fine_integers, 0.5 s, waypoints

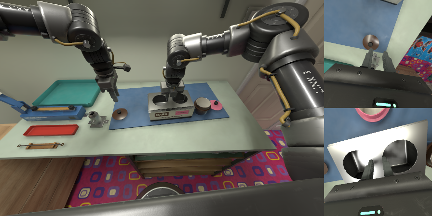R 570 -95 115, 20 1 -98, 4 -100 0, 25. L 534 178 186, 0 0 -100, -100 -3 0, 28. Camera 129 -7 540, 66 -6 -75, -9 -100 0
56980,-9493,11513,-31190,-572,-3202,2462,53411,17790,18553,22515,-21879,-5,2780

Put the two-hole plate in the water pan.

56959,-9502,11447,-31165,-555,-3229,6462,53378,17793,18565,22516,-21882,-5,2780
